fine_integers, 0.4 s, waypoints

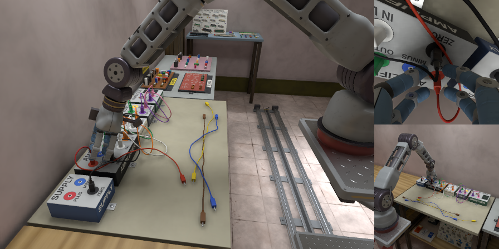R 972 110 87, 34 18 -92, -43 90 2, 19, tips 18 -18 147, 18 16 146, -18 18 146, -18 -18 147. Base. Camera 659 655 514, 9 -86 -49, -99 -11 2
97157,10989,8665,-5954,26911,1466,1852,1835,-1844,14651,1842,1609,14640,-1842,1805,14631,-1842,-1823,14655,0,0,0

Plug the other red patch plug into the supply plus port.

96282,10817,11711,-5260,27624,1946,2041,1835,-1851,14654,1842,1757,14677,-1842,1864,14618,-1842,-1871,14633,6,8,0
